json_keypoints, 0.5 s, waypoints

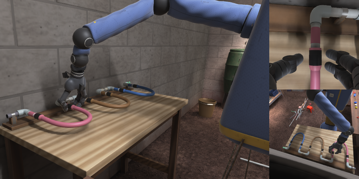R 858 250 64, 37 -2 -93, 13 -99 8, 47, tips 0 -35 176, 15 34 178, -15 35 178. Base. Camera -26 760 395, 65 -72 -24, -74 -67 4
{"arm": {"points": [813.0, 252.1, 175.0, 853.2, 282.6, 61.1, 862.1, 216.6, 66.2], "thumb": [0.0, -34.8, 176.1], "index": [15.2, 34.2, 178.1], "middle": [-15.2, 34.7, 178.3]}, "base": [0.0, 0.0, 0.000]}

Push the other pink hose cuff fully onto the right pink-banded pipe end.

{"arm": {"points": [798.5, 251.5, 220.7, 838.4, 283.9, 106.6, 847.8, 213.6, 112.1], "thumb": [0.0, -37.2, 175.9], "index": [15.2, 36.2, 178.0], "middle": [-15.2, 37.1, 178.3]}, "base": [0.0, 0.1, 0.000]}
